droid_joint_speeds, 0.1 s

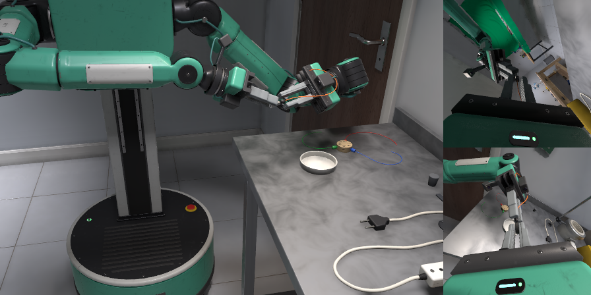R joints 90 -2 -93 88 -93 21 -36, 496 347 992, 2 91 -41, 78 25 58, 10. L joints 0 46 26 109 125 -78 -15, 487 388 988, 36 -93 -10, 68 33 -66, 18. Torso joints 544. Camera 1351 75 1369, -86 16 -49, 19 98 0

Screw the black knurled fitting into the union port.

[0.01, 0.00, 0.01, 0.00, 0.01, 0.01, 0.00, 1.00, -0.36, 0.46, -0.13, 0.05, 0.47, 0.48, 1.79, 0.84, -0.010]
